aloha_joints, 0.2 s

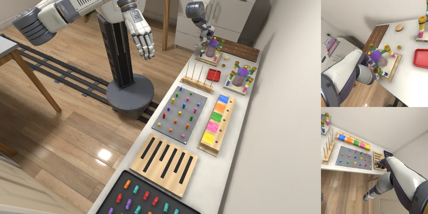R joints 91 46 -70 123 -114 97 -110, 504 -149 1088, 0 0 -100, 100 0 0, 96, tips 15 -12 123, 21 106 124, 4 106 125, -13 107 122, -28 104 102. L joints 95 52 -107 119 66 -107 145, 469 300 918, 1 -1 -100, -19 -98 1, 7, tips 14 -32 124, 15 -62 125, 7 -45 62, -10 -43 56, -22 -41 51. Torso joints 671. Base. Camera 1014 -471 1517, -44 38 -81, 61 79 4
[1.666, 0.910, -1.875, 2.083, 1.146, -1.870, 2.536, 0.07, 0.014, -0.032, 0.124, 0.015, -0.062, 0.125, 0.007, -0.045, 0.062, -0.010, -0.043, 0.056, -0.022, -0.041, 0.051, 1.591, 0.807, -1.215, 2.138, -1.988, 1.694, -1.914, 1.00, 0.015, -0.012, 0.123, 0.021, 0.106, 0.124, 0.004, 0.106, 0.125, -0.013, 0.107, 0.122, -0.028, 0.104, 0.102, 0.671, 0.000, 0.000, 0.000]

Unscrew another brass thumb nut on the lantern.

[1.716, 0.838, -1.945, 1.982, 1.313, -1.885, 2.743, 0.00, 0.017, -0.046, 0.119, 0.018, -0.047, 0.119, 0.007, -0.045, 0.062, -0.010, -0.043, 0.055, -0.021, -0.041, 0.051, 1.587, 0.808, -1.217, 2.142, -1.993, 1.691, -1.911, 1.00, 0.015, -0.012, 0.123, 0.021, 0.106, 0.124, 0.004, 0.106, 0.125, -0.013, 0.107, 0.122, -0.028, 0.104, 0.102, 0.674, 0.000, 0.000, 0.000]
